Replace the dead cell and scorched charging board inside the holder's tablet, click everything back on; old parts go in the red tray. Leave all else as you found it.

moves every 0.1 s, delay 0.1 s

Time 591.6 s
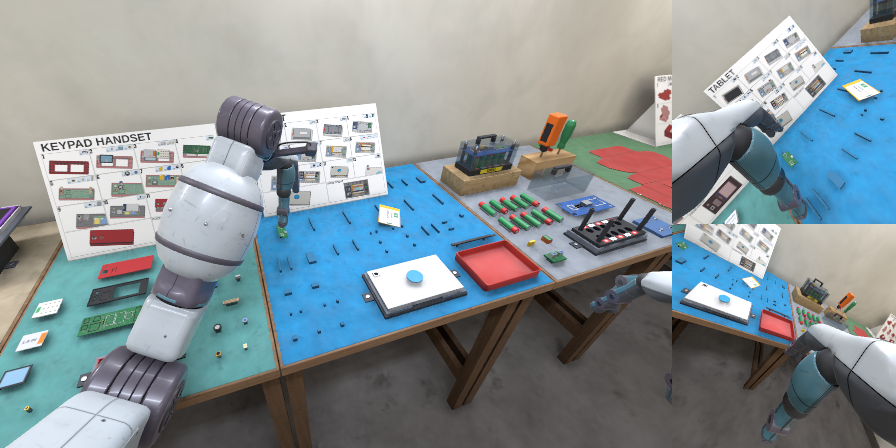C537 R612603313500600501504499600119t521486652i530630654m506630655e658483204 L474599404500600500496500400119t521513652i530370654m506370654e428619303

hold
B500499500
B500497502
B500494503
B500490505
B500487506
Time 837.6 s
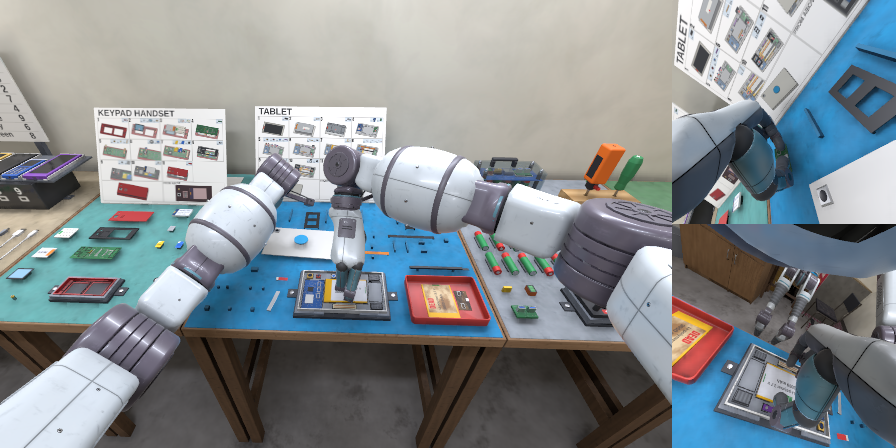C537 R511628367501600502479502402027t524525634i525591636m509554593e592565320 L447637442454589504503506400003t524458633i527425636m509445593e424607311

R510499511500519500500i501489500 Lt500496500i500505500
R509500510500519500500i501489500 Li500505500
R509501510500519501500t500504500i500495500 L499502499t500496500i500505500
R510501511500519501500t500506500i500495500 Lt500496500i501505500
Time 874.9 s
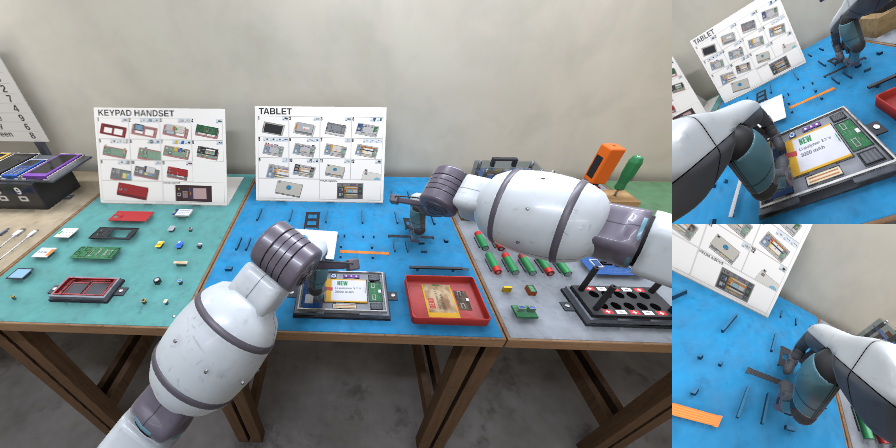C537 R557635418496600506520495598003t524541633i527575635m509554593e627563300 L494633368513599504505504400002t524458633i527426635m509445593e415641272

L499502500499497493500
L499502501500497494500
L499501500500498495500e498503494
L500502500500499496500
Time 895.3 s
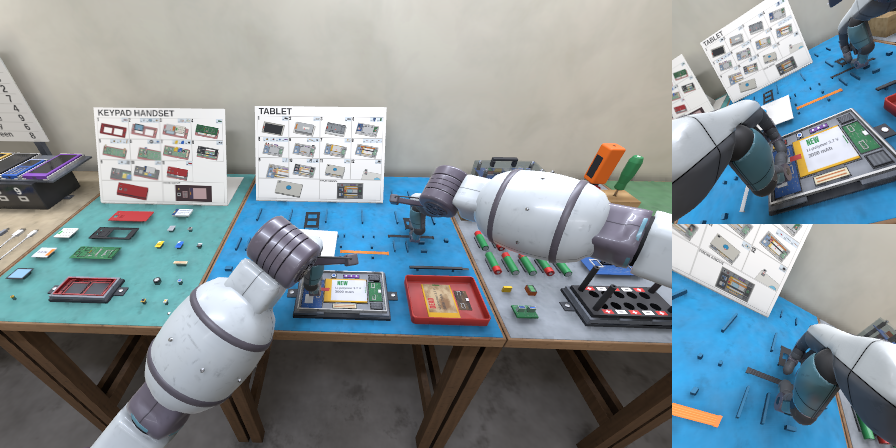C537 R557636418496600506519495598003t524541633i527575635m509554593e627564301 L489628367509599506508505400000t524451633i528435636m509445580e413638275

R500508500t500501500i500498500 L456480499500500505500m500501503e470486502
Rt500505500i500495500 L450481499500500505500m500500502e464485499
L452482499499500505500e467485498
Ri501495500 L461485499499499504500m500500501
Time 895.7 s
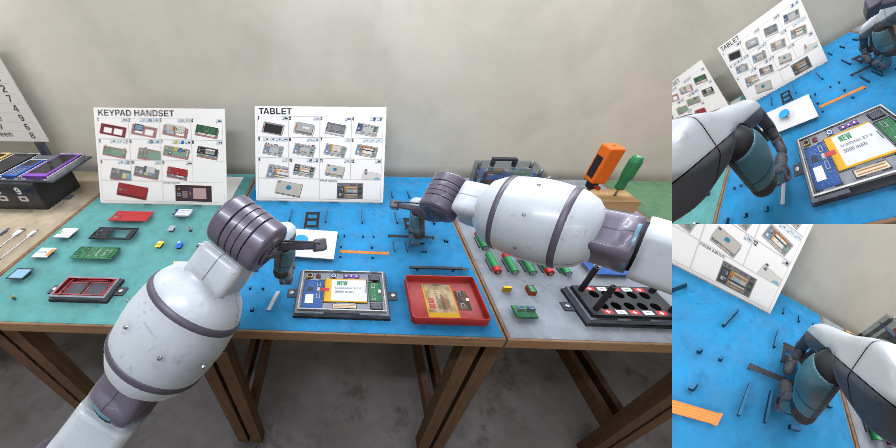C537 R557639418496600506519495598000t524544633i527572635m509554593e627565300 L472619367503600506508506401000t524451633i528435635m509446584e400632275

R500501500t500503500i501495500 L471489500500500503500
Rt500499499i500499499 L485495500500500502500
Rt500502499i500497498m500500497
Rt500502499m500499496 L500500500
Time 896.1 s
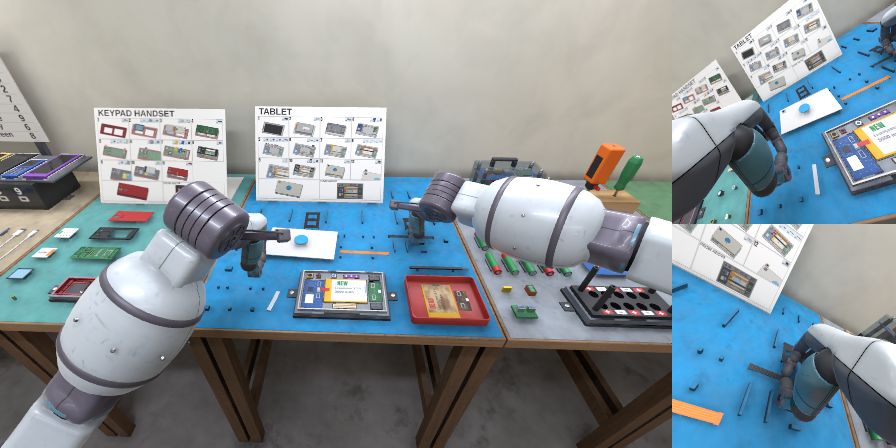C537 R557639418496600506519495598000t524546633i528568635m509554593e627565301 L461615367500600506508506401000t524451633i528435635m509446585e395630274

hold
Ri500498499m500500496
Rm500500496
Rt501503499m500500496
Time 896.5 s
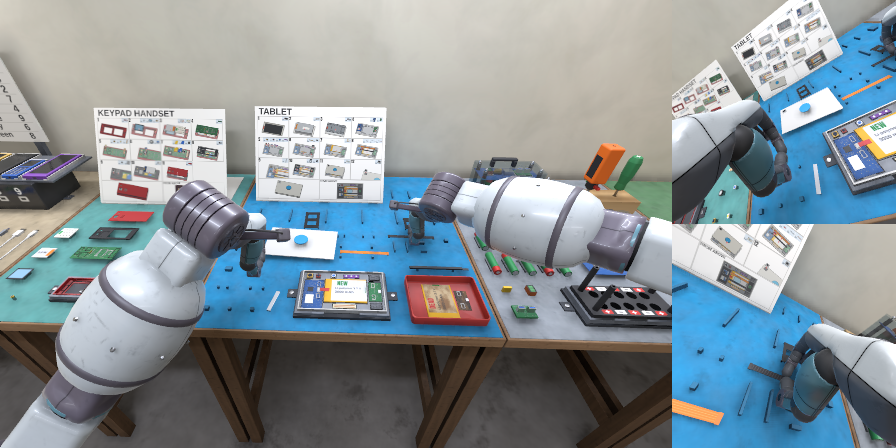C537 R557639418496600506519495598000t524546633i527568635m509554588e627565301 L461615367499600506509506401000t524451633i528435635m509446585e395630274

Rm500500496
R500498500
R500495500m500501497
R500493500
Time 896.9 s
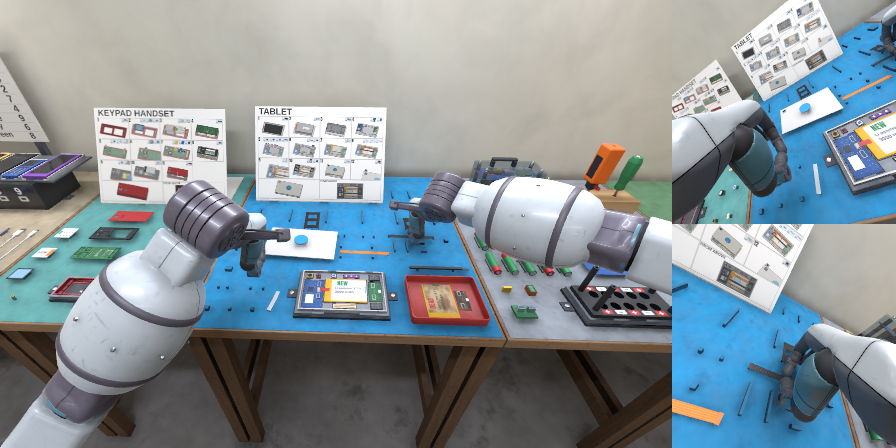C537 R557639418496600506519495598000t524547633i527568635m509554583e627565300 L461615367499600506509506401000t524451633i528435635m509446585e395630274

R500493500
R500491500
R501489500
R501492500
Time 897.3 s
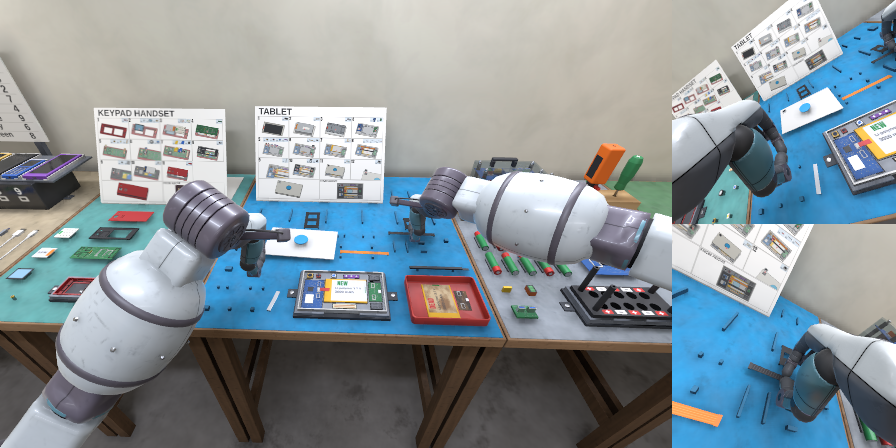C537 R557636418496600506519495598000t524547633i527568635m509555582e627564300 L461615367499600506509506401000t524451633i528435635m509446585e395630274

R500497500
hold
hold
R498490497 Li501501499
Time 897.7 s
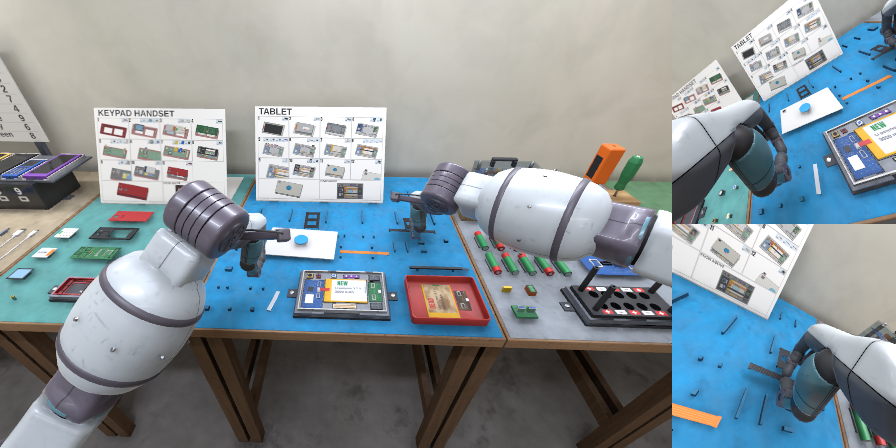C537 R557634418496600506519495598000t524547633i527568635m509555582e628563300 L461615367499600506509506401000t524451633i528435635m509446585e395630274

R493481492
R482483479e504491499
R472494467499500499500e503495499
R467501461498499499500e501500499 Li500501500
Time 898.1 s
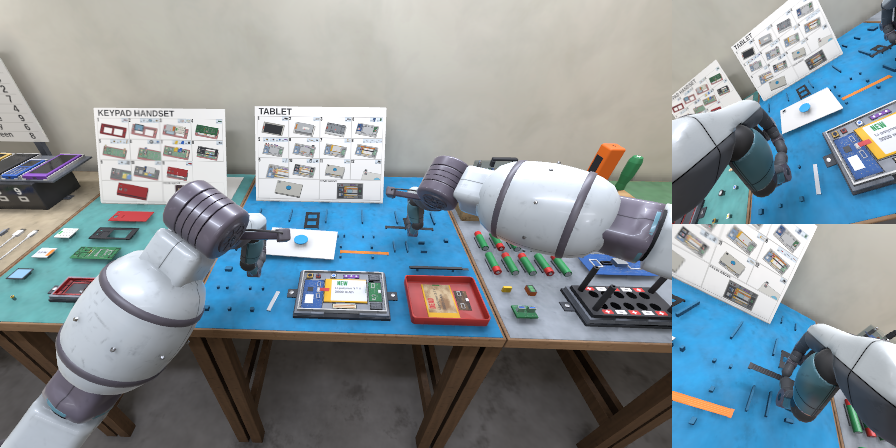C537 R550628410496600506519495598000t524547633i527568635m509555582e629561300 L461615367499600506509506401000t524451633i529434635m509446585e395630275

R465501460e499502500
R465500460498500500500e497502502
R465501459498500500500e495503504
R466501460498499500500e493503505
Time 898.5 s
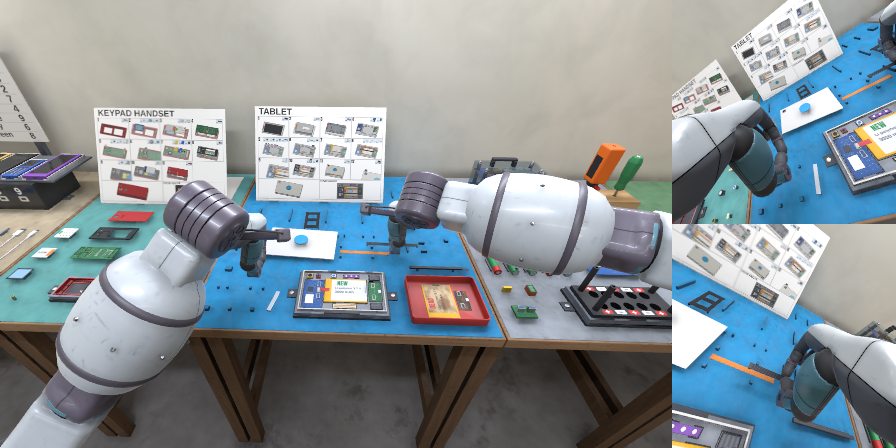C537 R537628395496600505519496598000t524547633i527568635m509555582e629561300 L461615367499600506509506401000t524451633i528434635m509446585e395630274

R466501460497499500500e491504506 L500500500
R466500460e488504508
R465501460498500499500e486504510
R466500461498499499500
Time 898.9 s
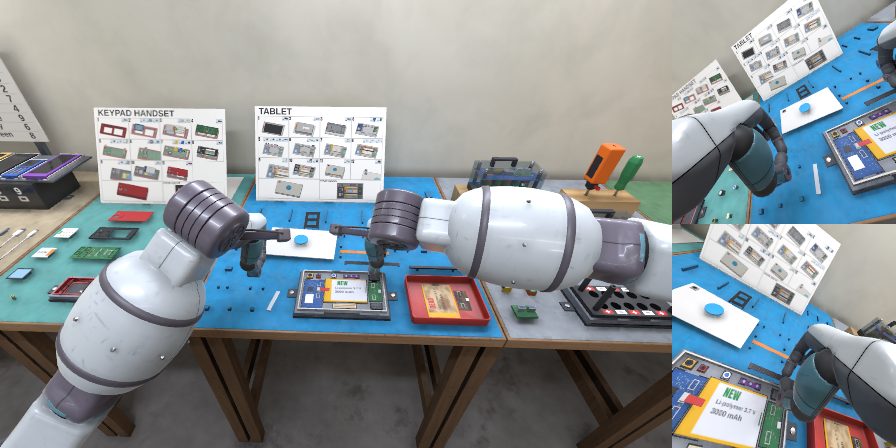C537 R521628376496600502518498598000t524547633i527568635m509555582e624563303 L461615367499600506509506401000t524451633i528434635m509446585e395630275

R468501463
R474504470
R482507478498500500500e487505507
R490512489
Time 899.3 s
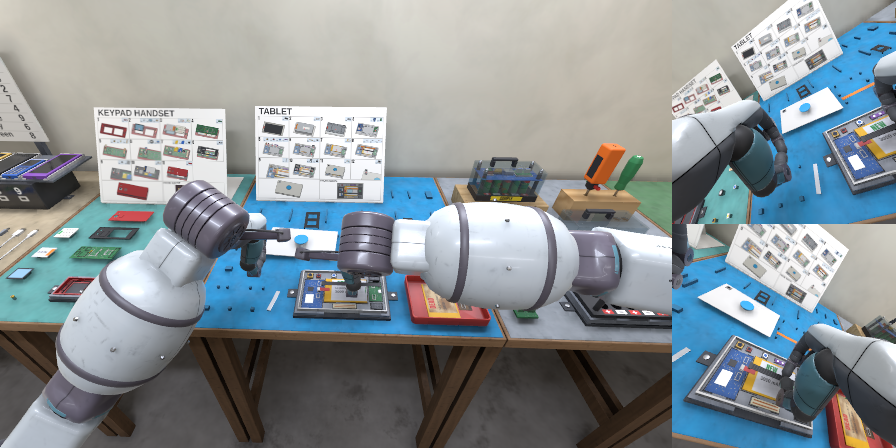C537 R510629364497600501518499598000t524547633i527568635m509555582e620566306 L461615367499600506509506401000t524451633i528434635m509446585e395630275

R497513497 Li500502499
R500510499
R500503500
hold
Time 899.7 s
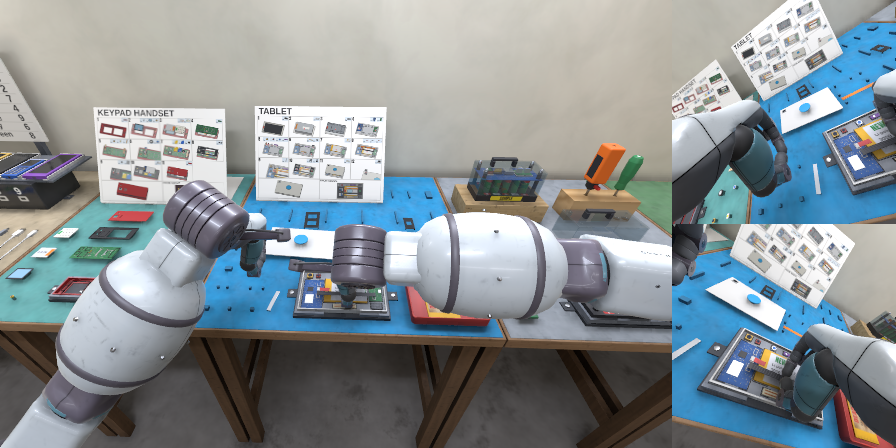C537 R509633362496600500518501598000t524547633i527568635m509555582e618569306 L461615367499600506509506401000t524451633i528435635m509446585e395630274

R500500500
hold
R500502500
R500504500500501499500
R499505500
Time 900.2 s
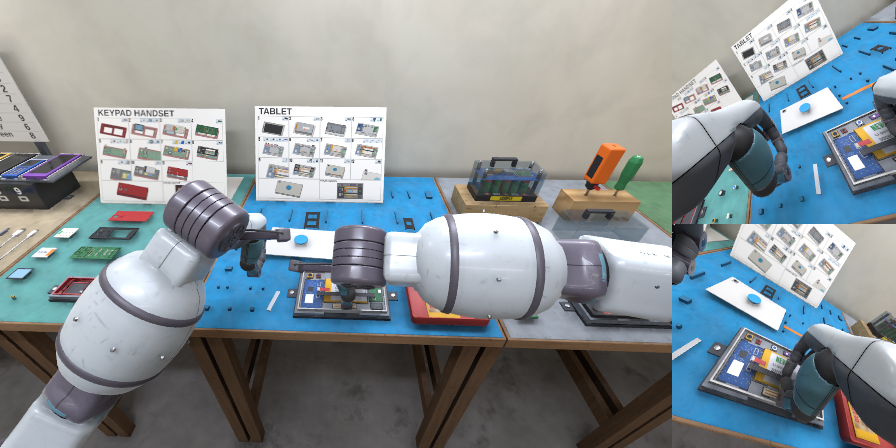C537 R509634362497600500518501598000t524547633i527568635m509555582e618569306 L461615367499600506509506401000t524451633i528435635m509446585e395630274

R499504501
hold
Rt500502499i500498500m500500499
Rt500501500i500499500
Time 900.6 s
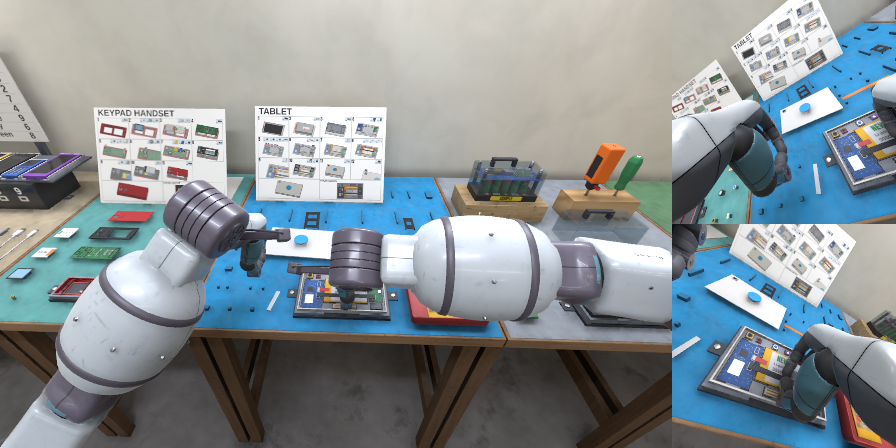C537 R508635362497600500518501598000t524547633i527568635m509555582e617570307 L461615367499600506509506401000t524451633i528435635m509446585e395630275

Rt500499500i500501500m500500501
Rm500500501
Rt500498500i500502500
hold
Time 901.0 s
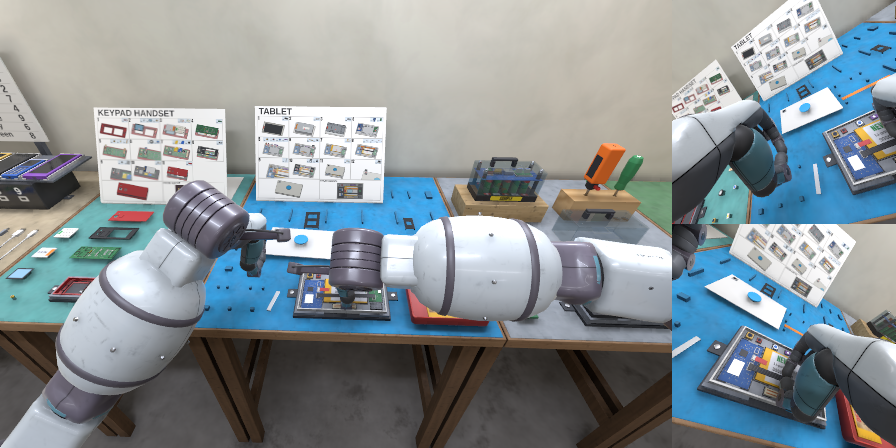C537 R508635362497600500518501598000t524546633i528568634m509555582e617570307 L461615367499600506509506401000t524451633i528435635m509446585e395630275

Rt500496500i499505500
Ri499506500
hold
Ri499504501
hold
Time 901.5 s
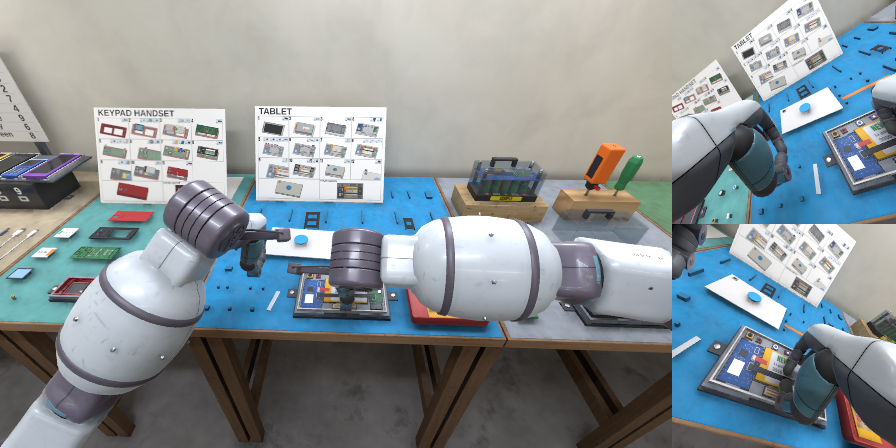C537 R508635362497600500518501598001t524543633i527574634m509555582e617570306 L461615367499600506509506401000t524451633i528435635m509446585e395630274

R500498500
R500496500
Ri500499500m500500501
Rm500499506
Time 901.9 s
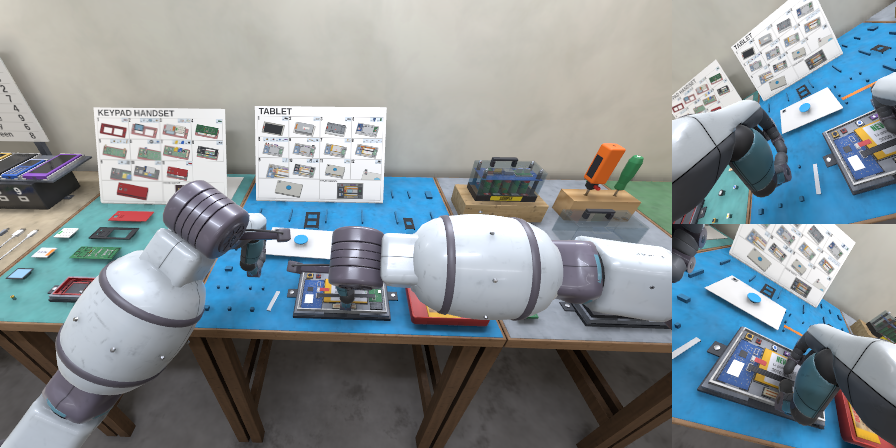C537 R508634362497600500518501598003t524542633i526576635m509555582e617569306 L461615367499600506509506401000t524451633i528435635m509446585e395630274

Ri500499500m500500507
Rm500500507
Rm500500505
R500500500501499500500 Li500501499
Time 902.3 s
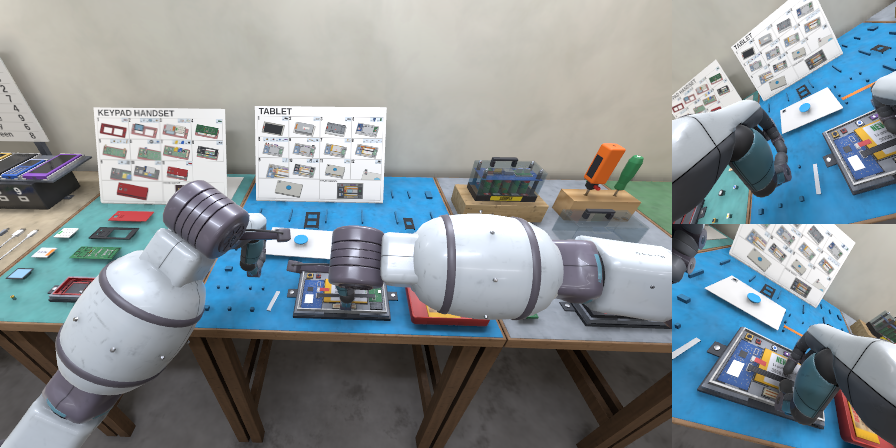C537 R508634362497600500518501598002t524542633i527575635m509554590e617569307 L461615367499600506509506401000t524451633i528435635m509446585e395630274

R500500500502499500500m500500502
R500501499502500501500
R500501499502500501500
R500501500502499501500 Li500501500
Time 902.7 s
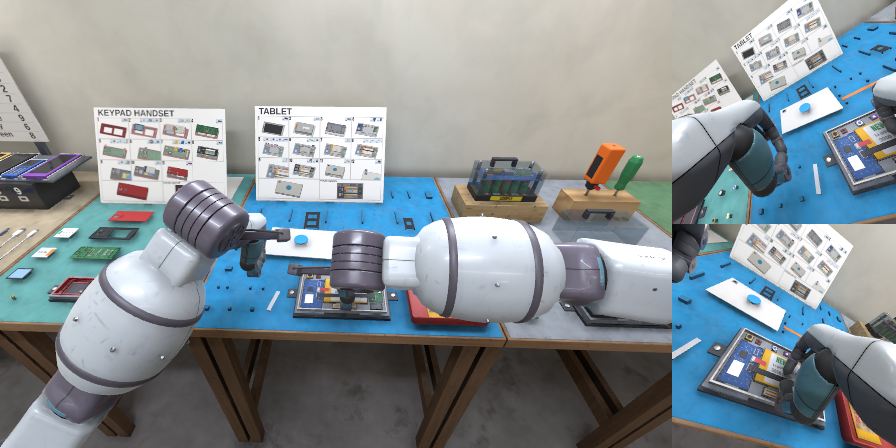C537 R508634362497600502518498598002t524542633i527575635m509554592e618570306 L461615367499600506509506401000t524451633i528434635m509446585e395630274

R500501500502499500500
R500502500502499500500
R500502500502500501500
R500501500502500501500
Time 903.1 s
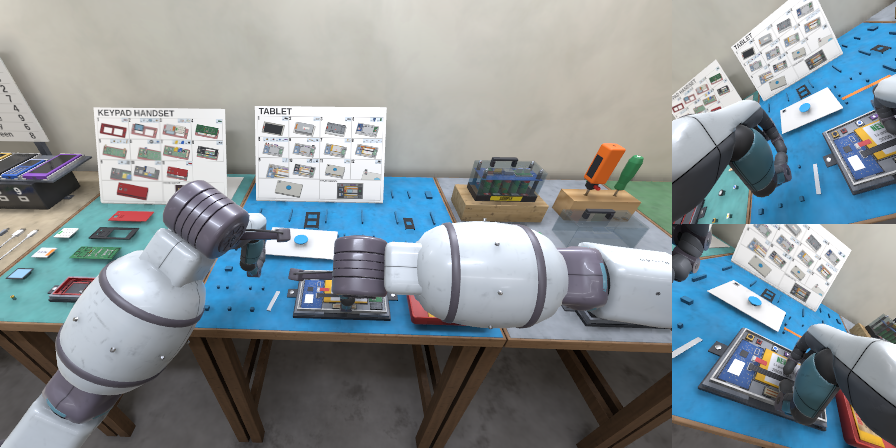C537 R508635362496600505516496599002t524542633i527575635m509554592e618570305 L461615367499600506509506401000t524451633i528434635m509446585e395630274

hold
hold
Rt500501500i500499500
Rt500504501i500495501
hold
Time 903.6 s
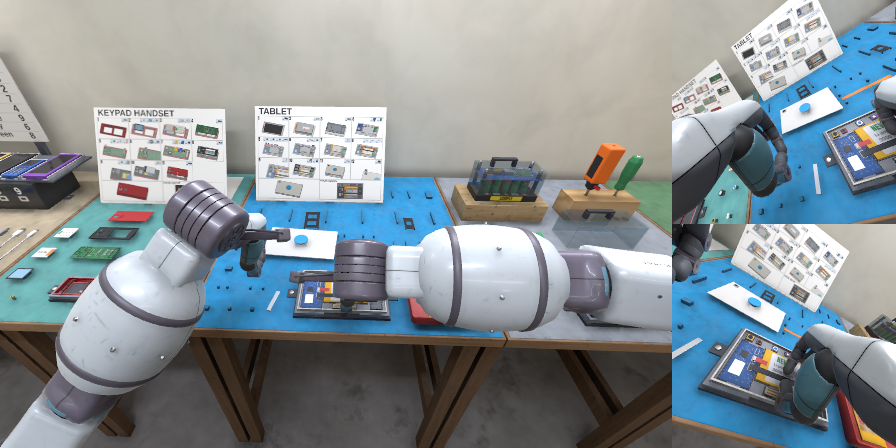C537 R508635362496600506516494598002t524542633i527575635m509554592e619571305 L461615367499600506509506401000t524451633i528434635m509446585e395630274

Rt500504500i500495500 Li500502499
Rt501504500i501494500
hold
Rt500499500i500499500
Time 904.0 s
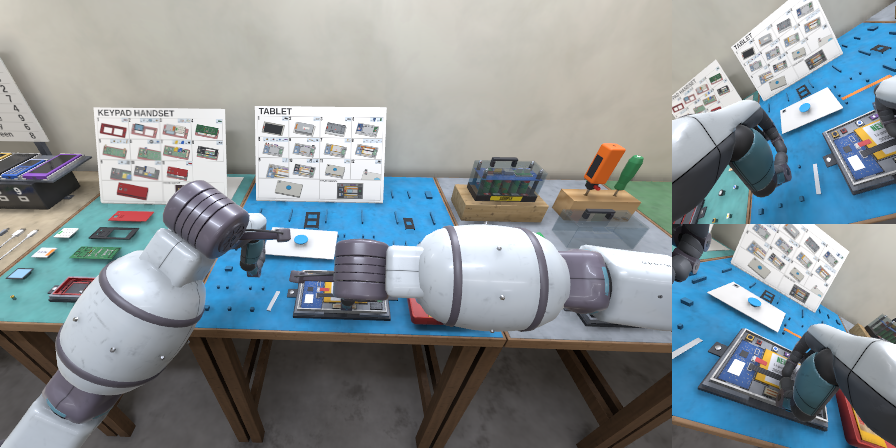C537 R508635362496600506516494598000t524547634i527568636m509554592e619571305 L461615367499600506509506401000t524451633i528435635m509446585e395630275

R500500500t500501498i500499498m500500499
R500499500t500502497i500498497m500499496
Rt501504498i501497498e499495502
R500498500m500500496
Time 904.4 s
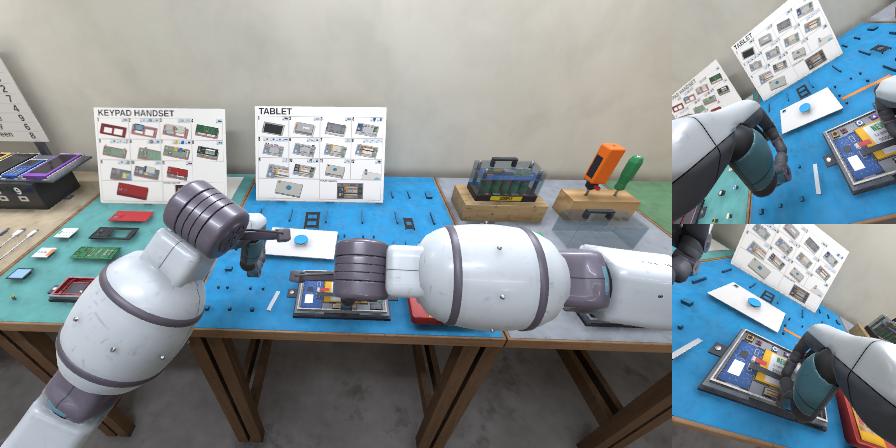C537 R508634362496600506517494598000t524546632i528568635m509553589e619570305 L461615367499600506509506401000t524451633i528435635m509446585e395630274

Rm500500496
Ri500496499m500500496
Rm500500496
hold
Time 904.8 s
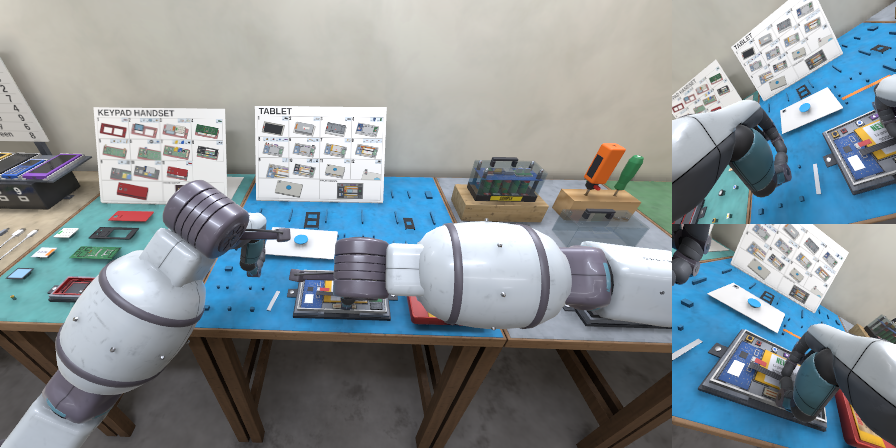C537 R508634362496600506516494598000t524547633i527567635m509554585e619569305 L461615367499600506509506401000t524451633i528435635m509446585e395630275

Rm500501497
R500500500500500499500
R500500500499500498500
hold
R500500500499500498500
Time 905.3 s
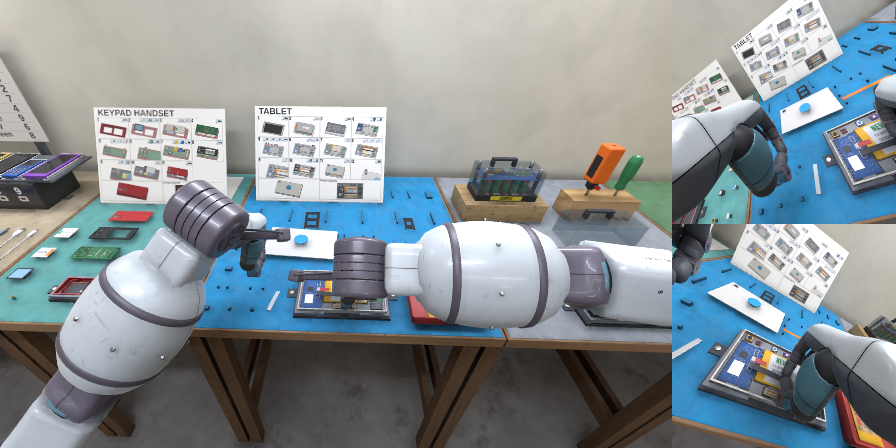C537 R508634362497600506516495599000t524547633i527567636m509555582e618569306 L461615367499600506509506401000t524451633i528435635m509446585e395630275

R500500500
R499500500499499498500
R499500500
R499500500499500499500
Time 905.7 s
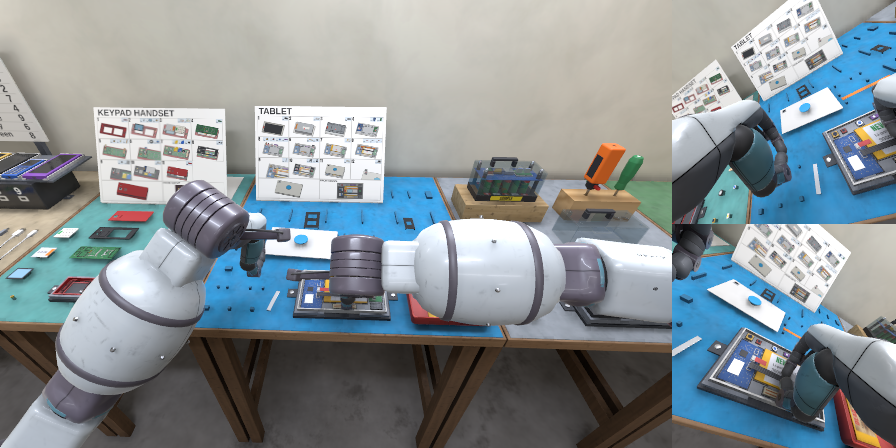C537 R508634362500600504516496599000t524547633i527567636m509555582e617568307 L461615367499600506509506401000t524451633i528435635m509446585e395630275

R500500500
R500500500500500499500
hold
R500500500
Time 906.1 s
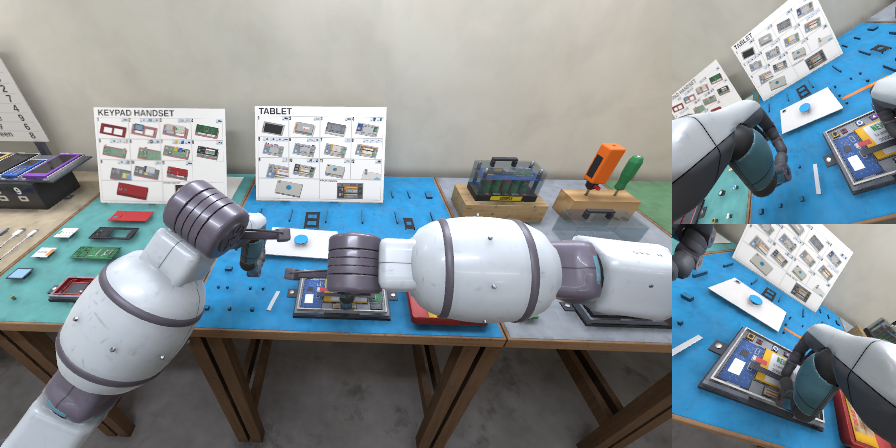C537 R508634362501600504516496599000t524547633i527567636m509555582e616568307 L461615367499600506509506401000t524451633i528435635m509446585e395630275

Li501501499
hold
hold
R500501500 Li500501500
hold
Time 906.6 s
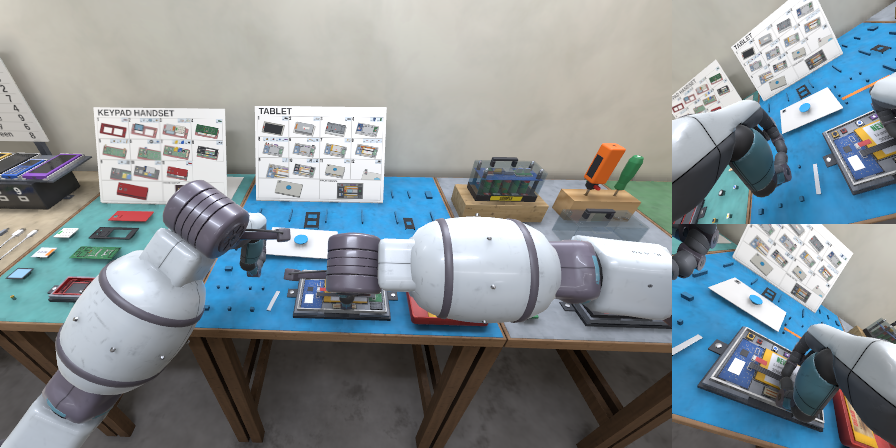C537 R508634362501600504516496599000t524547633i527567636m509555582e616568307 L461615367499600506509506401000t524451633i529434635m509446585e395630275

R500502500
hold
R500501500
hold
